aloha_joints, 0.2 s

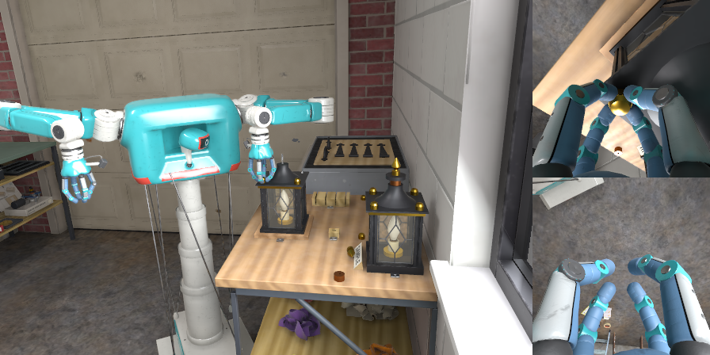R joints 70 100 -66 133 -78 81 -64, 317 -377 225, 0 0 -100, 40 -92 0, 22, tips 0 -18 123, 18 0 124, 0 18 124, -17 0 123. L joints 75 60 -63 122 -87 93 -133, 374 201 208, 0 0 -100, -86 52 0, 15, tips 0 13 123, 14 0 122, 0 -16 122, -14 0 122. Torso joints 528. Base. Camera 1685 -244 645, -90 32 -30, 35 94 -6
[1.304, 1.040, -1.097, 2.133, -1.527, 1.625, -2.329, 0.12, 0.000, 0.013, 0.123, 0.014, 0.000, 0.122, 0.000, -0.016, 0.122, -0.014, 0.000, 0.122, 1.224, 1.743, -1.158, 2.314, -1.365, 1.415, -1.122, 0.18, 0.000, -0.018, 0.123, 0.018, 0.000, 0.124, 0.000, 0.018, 0.124, -0.017, 0.000, 0.123, 0.528, 0.000, 0.000, 0.000]

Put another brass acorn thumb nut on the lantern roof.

[1.310, 1.040, -1.100, 2.128, -1.526, 1.626, -2.777, 0.00, 0.000, -0.008, 0.110, -0.015, -0.001, 0.102, 0.000, 0.015, 0.100, 0.013, -0.001, 0.104, 1.225, 1.742, -1.157, 2.313, -1.364, 1.417, -1.122, 0.18, 0.000, -0.018, 0.123, 0.018, 0.000, 0.124, 0.000, 0.018, 0.124, -0.018, 0.000, 0.123, 0.528, 0.000, 0.000, 0.000]
